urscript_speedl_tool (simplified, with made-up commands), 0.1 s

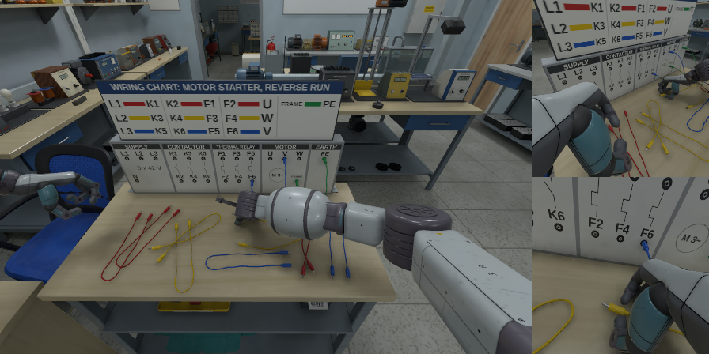R -106 721 648, -30 95 9, 29 0 96, 12, tips 24 35 133, 26 81 136, 9 54 93. L -543 498 482, 47 87 -16, -34 1 -94, 13, tips 24 -35 133, 26 -82 136, 8 -54 93. Base. Head 0 38. Camera 1520, 0 62 79, 100 0 0

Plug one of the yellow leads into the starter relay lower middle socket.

right: speedl(in_tool([0.000, 0.000, 0.000, 0.00, 0.00, 0.00]), a=5)
right: rq_move(235)
right: set_thumb([0.000, 0.033, -0.002])
right: set_index([0.008, -0.034, -0.002])
right: set_middle([0.000, 0.000, 0.000])
left: speedl(in_tool([0.000, 0.000, 0.000, 0.00, 0.00, 0.00]), a=5)
left: rq_move(228)
left: set_thumb([0.000, 0.000, 0.000])
left: set_index([0.000, 0.000, 0.000])
left: set_middle([0.000, 0.000, 0.000])
set_base([0.000, 0.000, 0.00])
set_head([0.00, 0.00])
